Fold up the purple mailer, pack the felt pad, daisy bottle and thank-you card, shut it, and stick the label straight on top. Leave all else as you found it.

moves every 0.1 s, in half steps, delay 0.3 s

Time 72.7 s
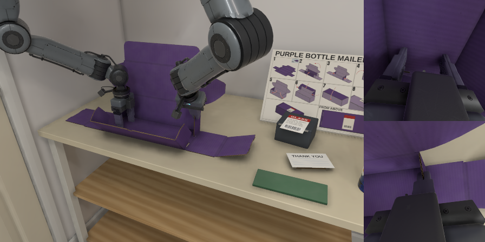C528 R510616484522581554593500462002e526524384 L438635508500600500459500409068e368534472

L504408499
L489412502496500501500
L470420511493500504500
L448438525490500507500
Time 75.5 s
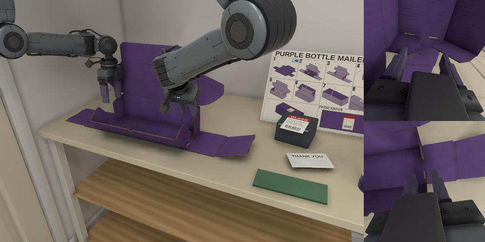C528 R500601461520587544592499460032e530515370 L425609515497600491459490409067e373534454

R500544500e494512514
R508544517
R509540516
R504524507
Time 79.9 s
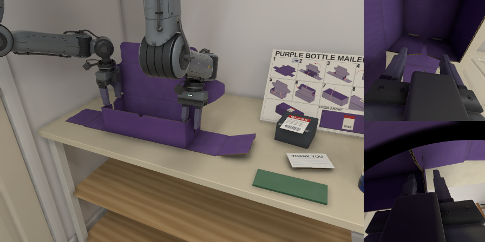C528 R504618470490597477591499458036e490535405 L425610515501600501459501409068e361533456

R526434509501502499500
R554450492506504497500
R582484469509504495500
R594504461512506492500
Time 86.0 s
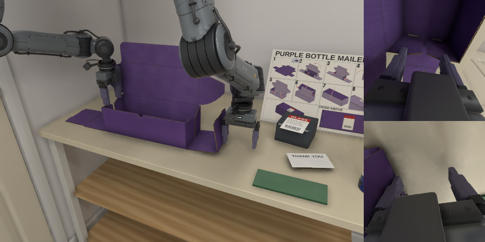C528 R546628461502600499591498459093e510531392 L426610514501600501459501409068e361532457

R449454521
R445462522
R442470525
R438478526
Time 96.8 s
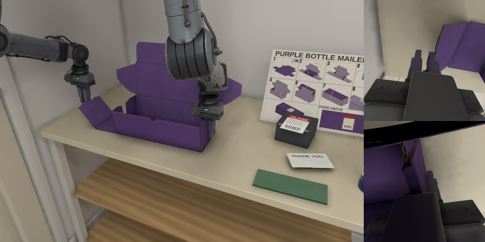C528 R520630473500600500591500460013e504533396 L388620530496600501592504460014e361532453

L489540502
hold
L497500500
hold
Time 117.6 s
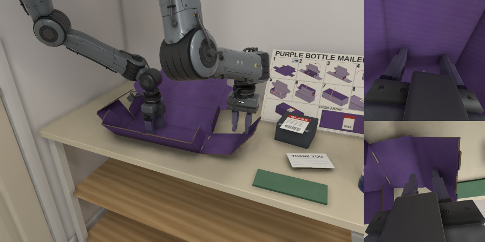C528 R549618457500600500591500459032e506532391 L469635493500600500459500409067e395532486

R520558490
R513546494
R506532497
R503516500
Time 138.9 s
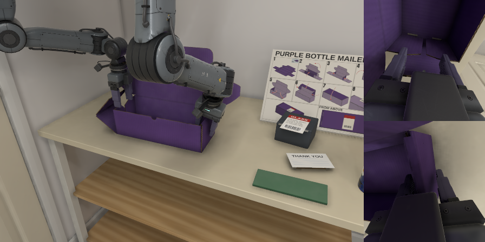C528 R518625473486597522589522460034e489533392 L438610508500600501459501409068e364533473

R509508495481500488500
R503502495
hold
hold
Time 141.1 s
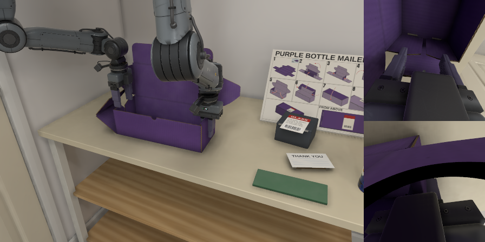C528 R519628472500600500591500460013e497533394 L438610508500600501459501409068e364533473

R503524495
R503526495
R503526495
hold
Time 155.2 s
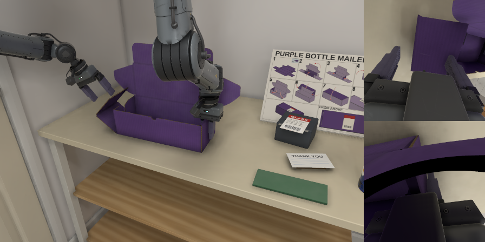C528 R520630472500600501592500460015e498534395 L418607516548587512583459463093e357527439

L548502479497500494500
L546498480
L547494477
L546490480501500501500
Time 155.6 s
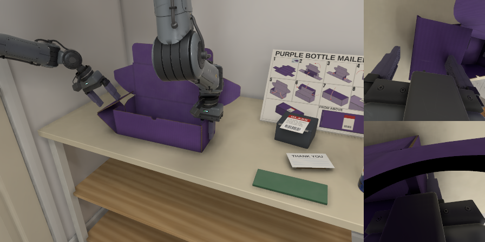C528 R520630472500600501592500460015e498534395 L425611514551585511582456464093e361528439

L544488480503500506500
L542484481504500510500
L542486481505500512500
L542492481506500513500
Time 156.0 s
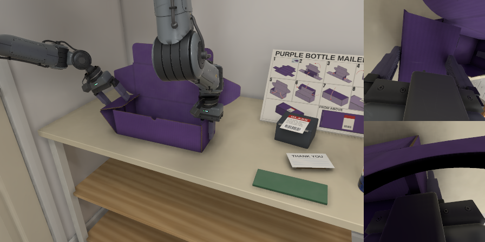C528 R520630472500600501592500460015e498534395 L435609509550586511582456464094e365528435

L533508486508500515500
L519524491509500516488
L504530496508500515500
L494530503504500510483
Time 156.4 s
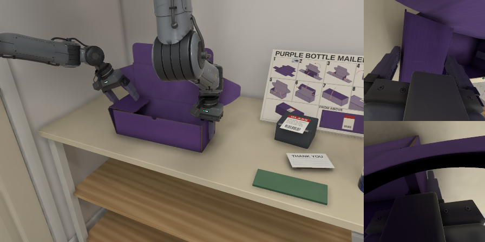C528 R520630472500600501592500460015e498534395 L445607505542589515586466462094e366527434

L491536505498502507500
L491544502496502504489
L488542505491502502500
L487536506488502505485
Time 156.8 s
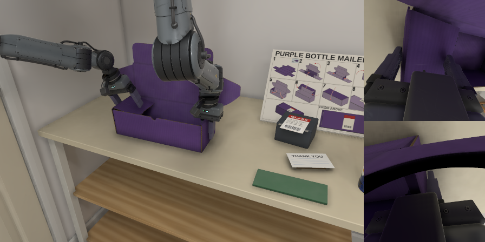C528 R520630472500600501592500460015e498534395 L445614505533593518589476461077e366529438

L484528509488504505500
L483524508487504506479
L484518509489502521500
L488512508493504531486
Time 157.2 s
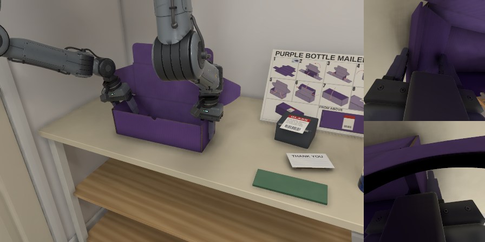C528 R520630472500600501592500460015e498534395 L443623506530595511589476461054e370531442

L491510505496502528500
L491508502496500522500
L491508502496502522500
L493508504496502520500
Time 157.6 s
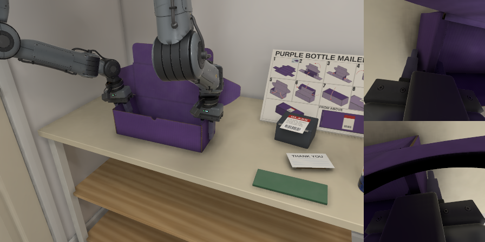C528 R520630472500600501592500460015e498534395 L440626507515599503591487460025e372533451

hold
L499500501500500503500
hold
hold
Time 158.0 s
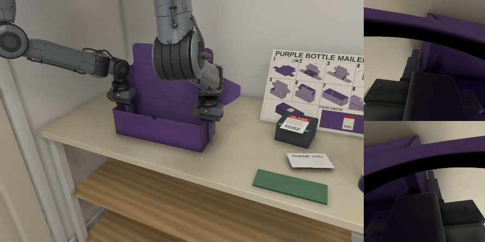C528 R520630472500600501592500460015e498534395 L439628508501600500591499459025e374534457

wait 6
L499500501500500500497
hold
hold
hold
L500500500500500500497
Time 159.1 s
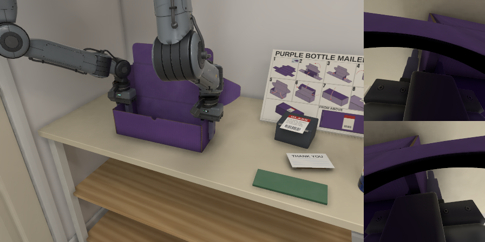C528 R520630472500600501592500460015e498534395 L438628508500600500591500459025e374534458

hold
L499500501499500501497
hold
L499500501501500501497
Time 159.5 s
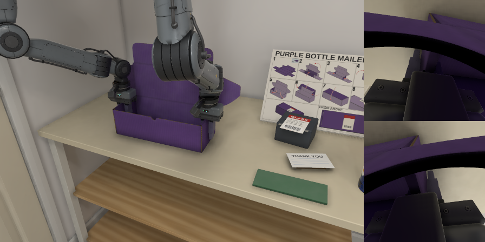C528 R520630472500600501592500460015e498534395 L439628508500600500591500459020e374534458

hold
L499500501500500500497
hold
L499502501
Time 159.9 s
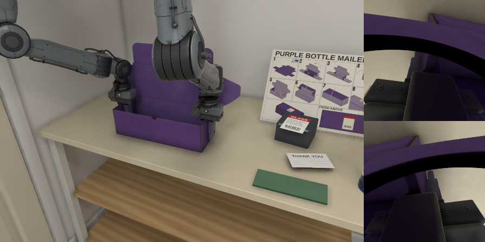C528 R520630472500600501592500460015e498534395 L439628508499600500591500459015e374535458

L499510501
L500518500
L500520500
L499522499
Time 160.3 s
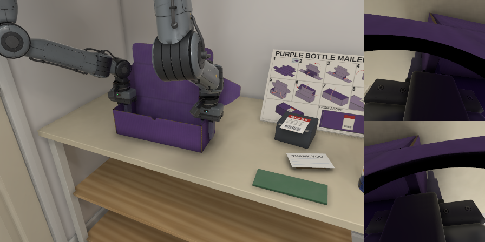C528 R520630472500600501592500460015e498534395 L439629508500600500592500460014e374534458

R502518496497500500497 L499524499
L497524497
L497522497
hold
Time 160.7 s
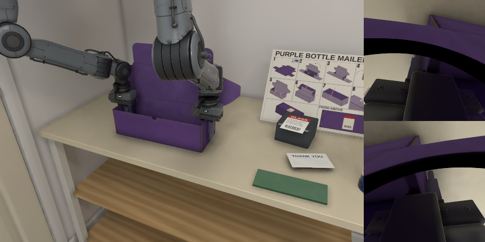C528 R520630472500600501592500460015e498533395 L439630508500600500592500460014e375534458

hold
hold
hold
hold
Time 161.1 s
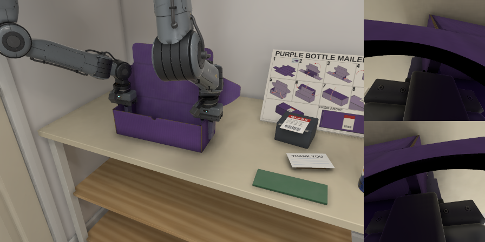C528 R519630472500600501592500460014e498534395 L439630508500600500592500460014e375535458

L497524497
L497528497
hold
L497528497499500501507
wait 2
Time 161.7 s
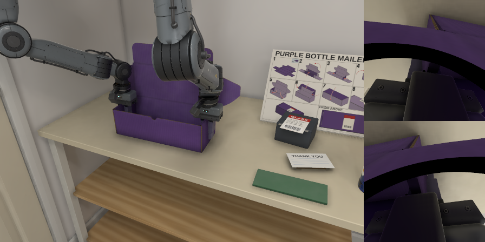C528 R519630472500600501592500460014e498533395 L439630508500600500592500460014e375535458

hold
L497528497
hold
hold
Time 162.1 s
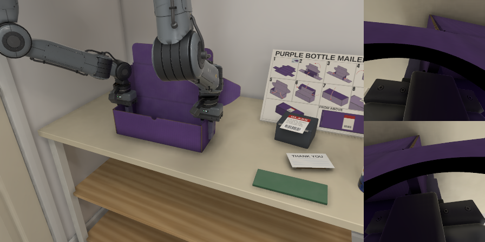C528 R519630472500600501592500460014e498534395 L439630508501600501592500460021e375535458

hold
L497518497497500503503
L497506497
L497496497
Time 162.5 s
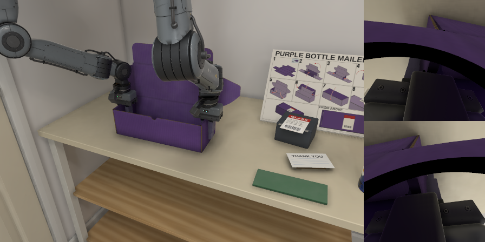C528 R519630472500600501592500460014e498534395 L439630508501600501592499460021e375535458

L497490497
L499490499
L500496500
hold
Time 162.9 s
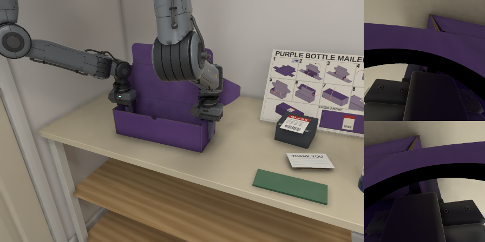C528 R520630472500600501592500460014e498534395 L439629508500600500592500460024e374535458

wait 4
R503518495497502500514
hold
hold
hold
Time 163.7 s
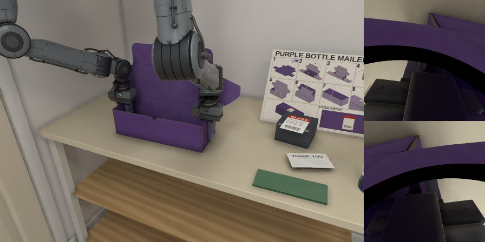C528 R520630472500600501592501460014e498534395 L439628508500600499592500460024e374534458

hold
hold
R500506497499502501532 L497484497500500500536
R500482497 L493456490
R495448491 L491436481
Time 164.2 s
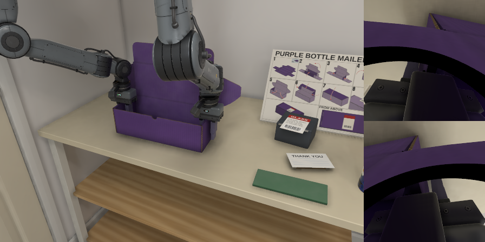C528 R520630472500600501592500460028e498534395 L439628508500600499592500460024e374534458

R490416482500500500500 L491428478
R486402472 L490424480
R486400469 L490424480
R490424477 L492444483
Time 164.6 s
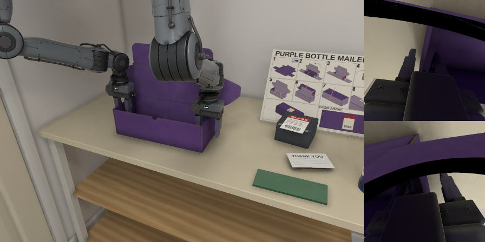C528 R519622471500600500591500459060e493533390 L437617505500600500592500460050e367533453

R496466490 L498476491
hold
L501500501
R500500500
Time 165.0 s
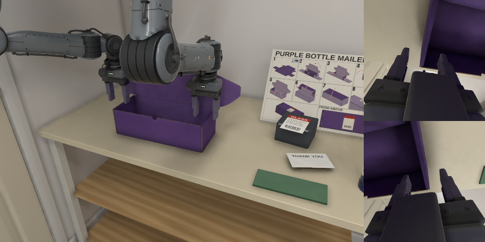C528 R517603465500600501591500459060e483531384 L435603501500600500592500460060e362532452

B501496501
B505485503
B509474505
B510470506
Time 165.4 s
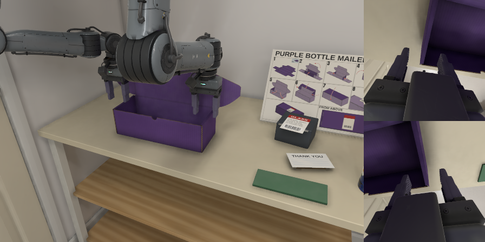C528 R517603465500600500591500459060e483531384 L435603501500600499592500460060e362532452

B507478504
hold
hold
hold
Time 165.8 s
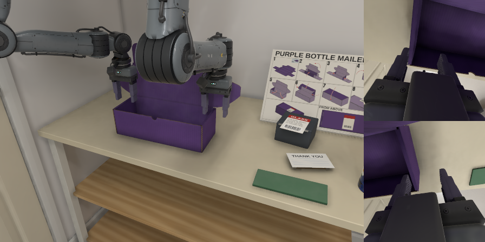C528 R528603465500600500592500461060e496531384 L447603500500600499592500461060e374532449

hold
hold
hold
hold
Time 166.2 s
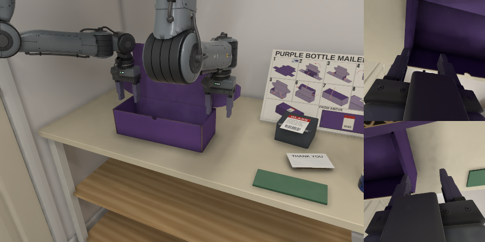C528 R528603465500600500592500461060e496531384 L446603500500600499592500461060e373532449

hold
R514498485507514493530 L481496506504486499500
R527494470513526488500 L461492511509472498500
R530494462516530488500 L456494507509468498500
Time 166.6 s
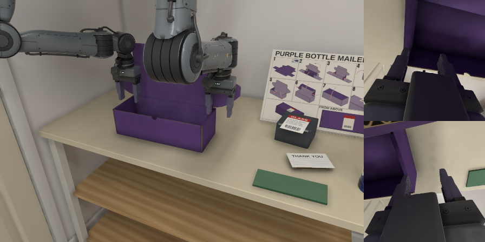C528 R528603465500600500592500461060e496531384 L446603499500600499592500461060e373532449

R530494468518530487500 L457494512509468498500
R533494468516530485500 L457494515509468498500
R533494465516530485500 L454496512509468498500
R532494466518530487500 L456498510509468498500
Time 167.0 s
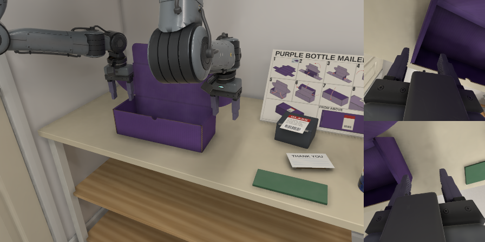C528 R535602458511599511581498442070e501525369 L437601502501600506599500483060e366529446

R530496465518530487500 L453502513510468499500
R530498465516530485500 L451504514511470501500
R533498465516530485500 L445508514511470501500
R533500465516530485500 L443514514511468501500
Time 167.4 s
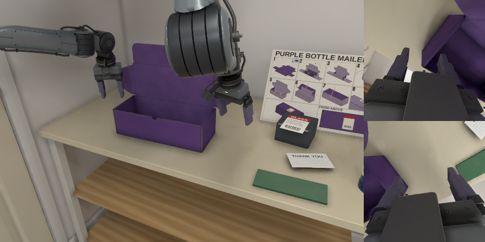C528 R542601450524595520565499424090e507517357 L427601504500599513600499509060e359525442

R530504462515532487500 L443518514511468501500
R528508462510532496500 L444518515510468502500
R528510462504530507500 L448516514510472502500
R526512463501530513500 L468510510506484500500
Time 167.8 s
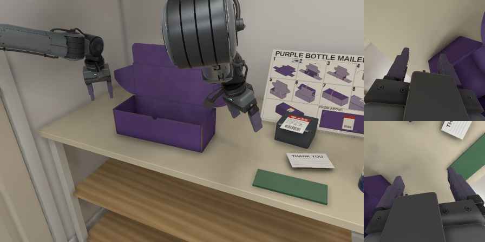C528 R549601442539589523545504411090e505513352 L415604507496598521595497532060e355522438

R522514464498532518500 L489504502503494500500
R520516463497532521500
R523518463499530520500
R520520463499530520500
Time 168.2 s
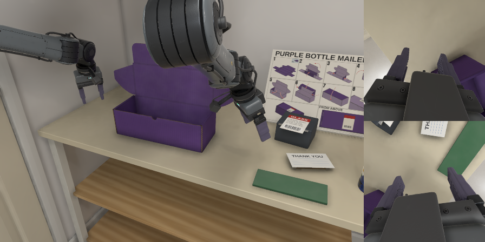C528 R555603434535592515522508403090e499513353 L407606509492597524589496545060e355521435

R520522463499532520500
R520522463497532521500
R520522463497530521500
R520522466498530518500
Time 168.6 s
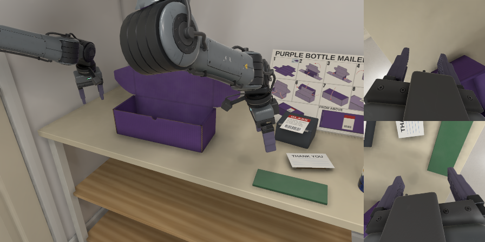C528 R560608426523597507496508400090e490519362 L407606509492597525589496545060e355521435

R520522466498530518500
R522520464497532521500
R519520467499530520500
R511512482499516511500
